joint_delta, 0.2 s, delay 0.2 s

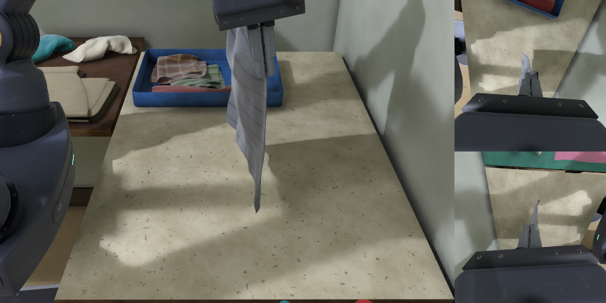R joints -63 54 -90 75 -141 -85 70, 517 -127 324, 15 1 -99, -99 -5 -15, 3. L joints -12 25 16 78 -29 81 -56, 505 122 326, 15 0 -99, 99 6 15, 2. Torso joints 487. Base. Camera 399 -711 611, 9 80 -59, 99 -11 0

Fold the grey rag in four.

R473503472517490493578501 L511537513435494521397501
